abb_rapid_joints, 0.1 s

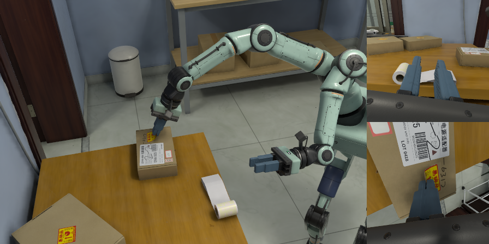R joints 53 34 23 62 -37 44 114, 404 -643 74, 28 -34 -90, 60 -67 44, 0. L joints -81 87 -56 105 -162 71 23, 407 -258 95, 75 -65 10, -63 -76 -18, 25. Torso joints 277. Camera 1183 48 875, -65 -47 -60, -55 83 -6
T_ROB_R: MoveAbsJ [52.5,34.0,23.0,61.8,-37.4,44.3,113.8], vmax, fine, tool0;
T_ROB_R: g_MoveTo 0.4;
T_ROB_L: MoveAbsJ [-81.1,86.7,-55.7,105.2,-162.1,71.2,23.3], vmax, fine, tool0;
T_ROB_L: g_MoveTo 24.8;
Set_torso [276.5];

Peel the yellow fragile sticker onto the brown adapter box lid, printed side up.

T_ROB_R: MoveAbsJ [49.4,43.0,24.8,41.7,-34.1,63.1,105.6], vmax, fine, tool0;
T_ROB_R: g_MoveTo 0.0;
